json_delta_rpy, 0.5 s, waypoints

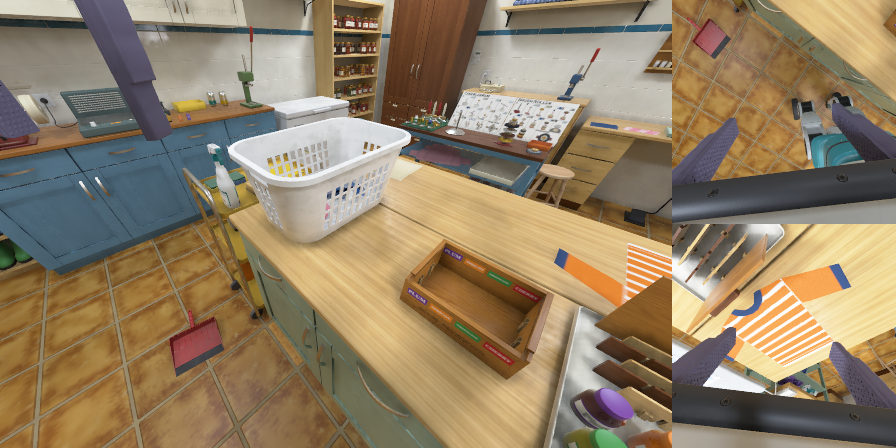R 494 -644 310, 9 -42 -90, 100 0 10, 128. L 361 253 463, 0 0 -100, 0 -100 0, 128. Base. Head 4 39. Camera 156 5 519, 78 5 -62, 6 -100 0

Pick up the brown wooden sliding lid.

{"right": {"position": {"x": -59.8, "y": -25.3, "z": -26.2}, "rotation": {"roll": 17.3, "pitch": 1.5, "yaw": -26.6}}, "left": {"position": {"x": -0.1, "y": -0.2, "z": 0.2}}}
